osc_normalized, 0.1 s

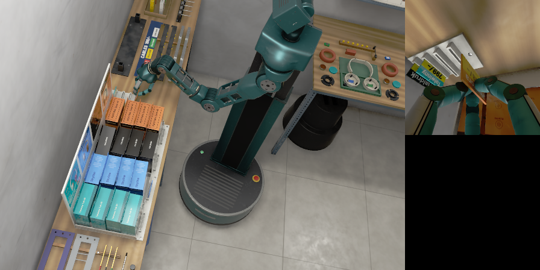R 174 -533 85, 42 -22 -88, 62 78 10, 0, tips 0 -6 152, 10 6 152, -6 4 152. Base. Camera 1152 6 1594, -52 -10 -85, -42 90 15

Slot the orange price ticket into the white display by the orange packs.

[-0.040, 0.148, -0.004, 0.000, 0.000, 0.000, 0.99, 0.000, 0.000, 0.000, 0.000, 0.000, 0.000, 0.000, 0.000, 0.000, 0.000, 0.000, 0.000]
